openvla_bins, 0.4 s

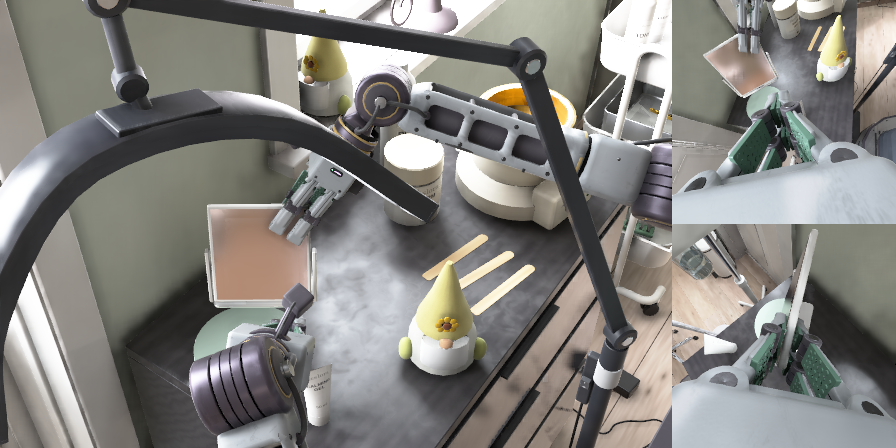R -65 1 1259, -56 74 37, 0 -45 89, 8. L -52 133 1022, 14 -5 99, 98 17 -13, 0. Camera 1064, -2 -73 -68

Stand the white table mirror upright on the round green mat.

118 146 121 127 106 108 0 118 125 199 111 100 94 0
